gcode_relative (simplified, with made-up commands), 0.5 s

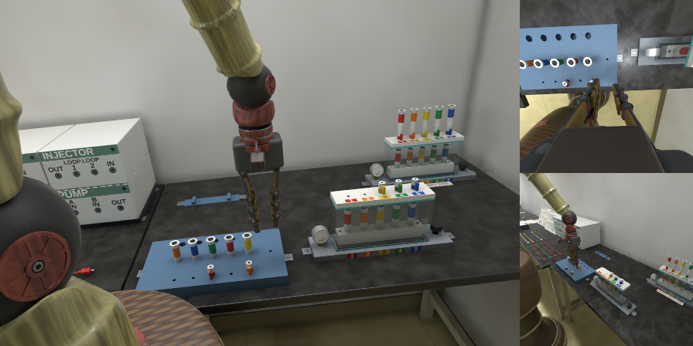R 313 -335 955, 0 -1 -100, -29 -96 1, 26. Base. Camera -278 -142 1352, 86 -28 -43, -35 -93 -9

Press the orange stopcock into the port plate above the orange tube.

G91 G1 X2.3 Y38.1 Z-59.3
